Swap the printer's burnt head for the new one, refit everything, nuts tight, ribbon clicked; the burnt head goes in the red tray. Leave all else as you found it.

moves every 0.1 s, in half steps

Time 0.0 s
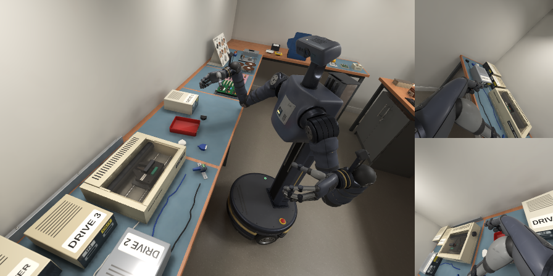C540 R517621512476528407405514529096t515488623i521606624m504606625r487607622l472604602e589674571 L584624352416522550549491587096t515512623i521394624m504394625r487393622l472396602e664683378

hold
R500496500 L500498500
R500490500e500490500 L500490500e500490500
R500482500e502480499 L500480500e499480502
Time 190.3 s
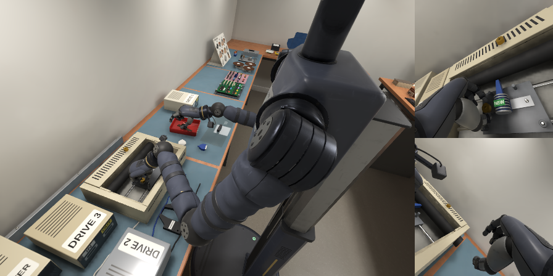C540 R477649449444582511417444498032t515514624i515579625m506543574r490541566l479539559e602629433 L447679382500600500600500501013t512474625i519437626m507455569r490459563l478459556e508630309

Lt503485497i500515496
Lt502481496i502518495
Lt498483496i503517495
Li503517494
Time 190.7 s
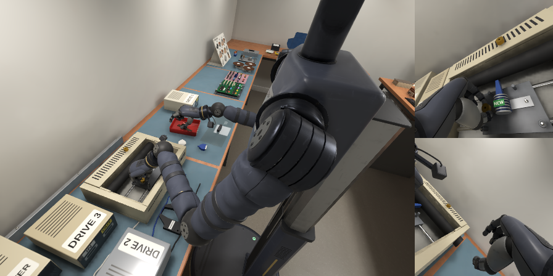C540 R477649449444582511417444498032t515514624i515579625m506543574r490541566l479539559e602629433 L447679382500600500600500500007t515470625i516441626m507455569r490459563l478459556e508630309

Lt498483495
Lt499482495i503517493
Lt499481495
Lt500480495i503518494
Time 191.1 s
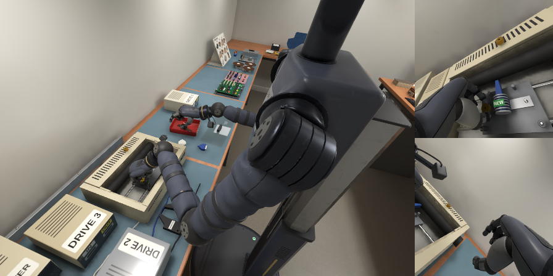C540 R477649449444582511417444498032t515515624i515579625m506543574r490541566l479539559e602629433 L447679383500600500600500500006t512470625i520442625m507455569r490459563l478459556e508630309

Lt501480496
Li499517494
Lt504481496i496516494
Lt496497499i503500500
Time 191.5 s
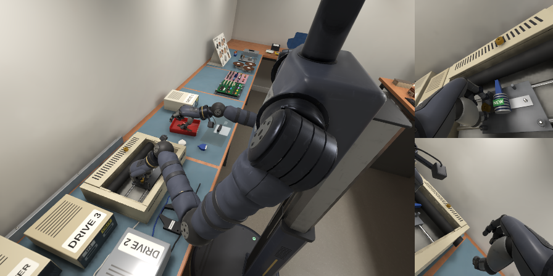C540 R477649449444582511417444498032t515515624i515579625m506543574r490541566l479539559e602629433 L447678383500600500600500500001t507467625i525447625m507455569r490459563l478459556e508630309

Lt494500499i505497500
Lt495501500
Lt500503500i500494500
Lt507506500i493493500
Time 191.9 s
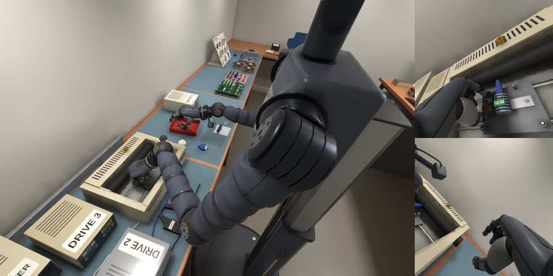C540 R477649448444582511417444498032t515515624i515579625m506543574r490541566l479539559e602629433 L447679382500600500600500501004t501468625i529444625m507455569r490459563l478459556e508630309

Lt513507500i488493500
Lt513505500i488495500
Lt508498499i493503499
Lt504488498i499512498
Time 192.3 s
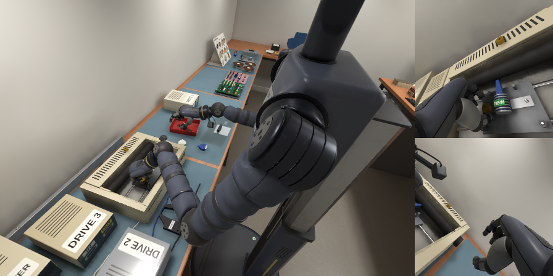C540 R477649449444582511417444498032t515514624i515579625m506543574r490541566l479539559e602629433 L447679382500600500600500501013t515474624i516437625m507455569r490459563l478459556e508630309

Lt502482496i502518496
Lt498483496i503518495
hold
Lt498483495
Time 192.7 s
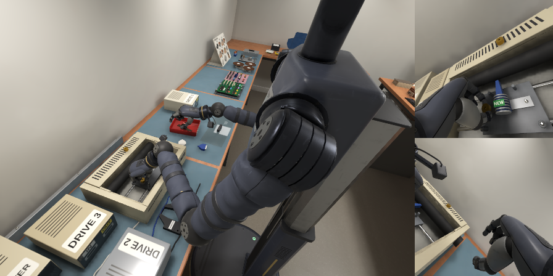C540 R477649449444582511417444498032t515514624i515579625m506543574r490541566l479539559e602629433 L447678383500600500600500500007t514470625i517441626m507455569r490459563l478459556e508630309

Lt499482495i503517493
Lt499481495
Lt499480495i503518493
Lt500480496i502517494
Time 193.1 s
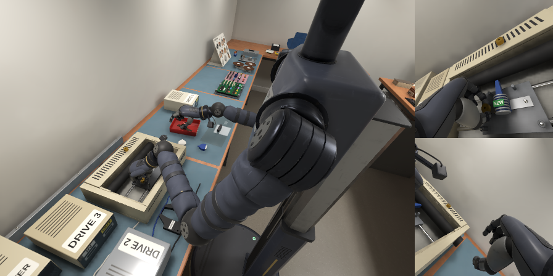C540 R477649449444582511417444498032t515515624i515579625m506543574r490541566l479539559e602629433 L447679383500600500600500500006t511469625i520443625m507455569r490459563l478459556e508630309

Lt502480496i501517494
Li498516494
Lt496497500i502500501
Lt495500500i503497501
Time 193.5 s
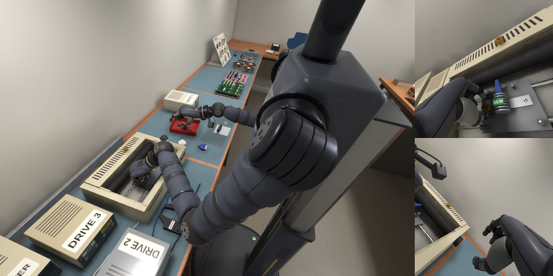C540 R477649449444582511417444498032t515515624i515579625m506543574r490541566l479539559e602629433 L448679383500600500600500500000t506466625i527448625m507455569r490459563l478459556e508630309

Lt494501500i504496501
Lt498502499i502495500
Lt505505500i496493500
Lt512507500i490492500
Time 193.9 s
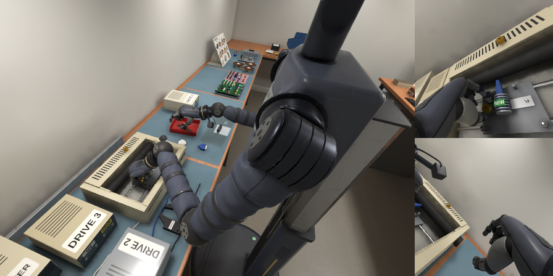C540 R477649449444582511417444498032t515515624i515579625m506543574r490541566l479539559e602629433 L447679382500600500600500501005t502469625i529442626m507455569r490459563l478459556e508630309

Lt514506500i487494500
Lt510501499i491500499
Lt505492498i496508498
Lt502484496i501516496
